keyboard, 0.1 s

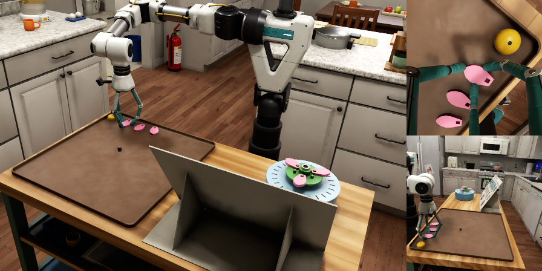R -265 713 1305, 0 100 0, 40 0 92, 34, tips 0 -23 198, 20 11 199, -21 11 199. Base. Camera 728, 3 50 87, 100 -5 0

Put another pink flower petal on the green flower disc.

> r3 x15
